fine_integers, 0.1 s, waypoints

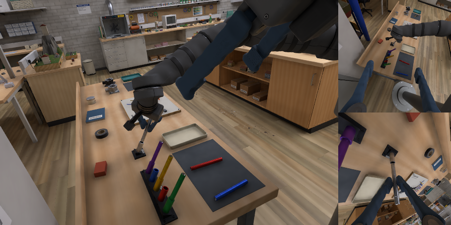R 711 -99 123, 33 -46 -83, 92 -5 39, 13. L 418 197 429, 50 -47 -73, -65 -76 4, 124. Camera 405 497 524, 29 -83 -47, -96 -28 -10
71105,-9892,12335,19277,16623,-697,1250,41848,19724,42883,25210,-9172,9746,12400

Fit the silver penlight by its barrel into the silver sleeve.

71449,-9553,11582,19269,16614,-684,0,41868,19730,42897,25116,-9347,9710,12400
